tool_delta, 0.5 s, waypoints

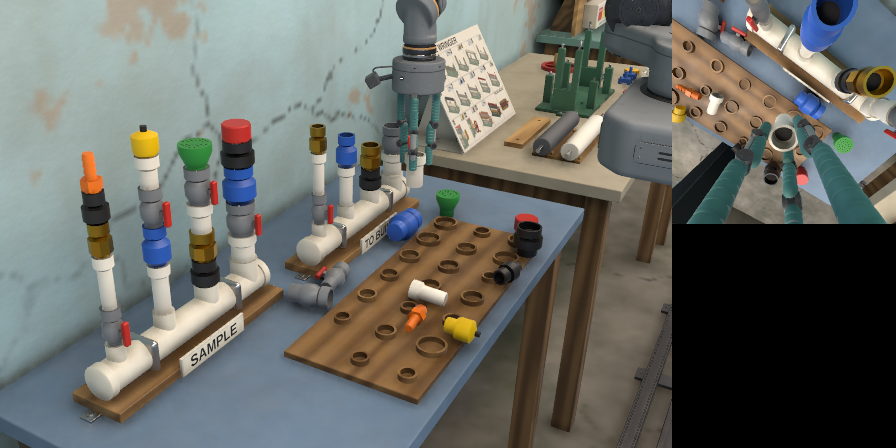R 158 538 1429, 0 100 -5, -73 4 69, 40. Base. Camera 1504, 0 43 90, 100 0 0

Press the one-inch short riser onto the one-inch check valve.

R481594445495500556461 B500500500
